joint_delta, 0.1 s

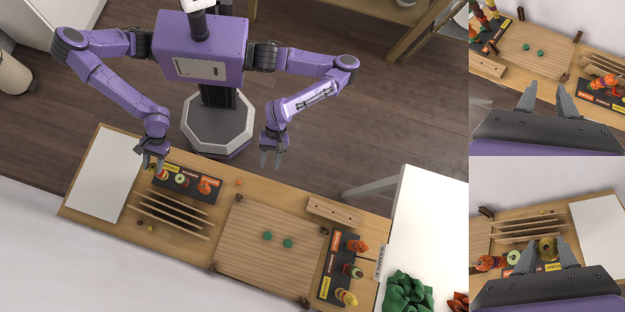R joints 147 27 51 117 -72 -75 -64, 532 -116 224, 66 -14 -74, -21 -98 0, 40. L joints 152 85 53 135 52 92 23, 473 301 249, 67 0 -74, 0 -100 0, 39. Torso joints 700. Base. Camera 701 207 1303, -23 -3 -97, -12 99 0

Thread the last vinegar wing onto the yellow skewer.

R493497493509482509515495 B500500500
